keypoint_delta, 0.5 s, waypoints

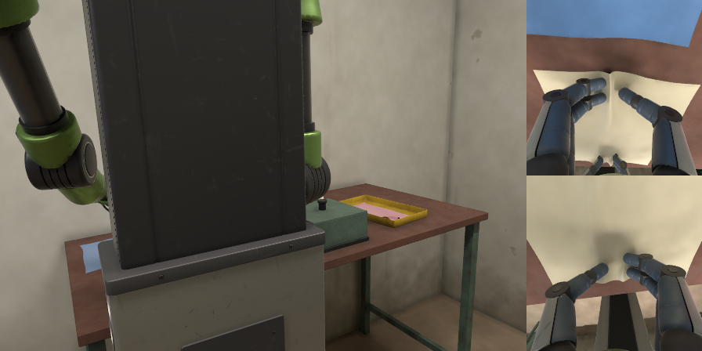R -274 458 878, 1 100 1, 90 -1 43, 22, tips 0 -17 141, 12 21 144, -12 24 145. L -357 459 1055, -1 100 0, 90 1 43, 16, tips 0 15 140, 12 -19 143, -12 -18 143. Base. Camera 474, -1 20 98, 100 4 0

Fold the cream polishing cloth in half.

R500500500515500507482501491t500508500i500491499m500488499 L500500500523501510476501488t500515506i500488504m500488504 B500500500
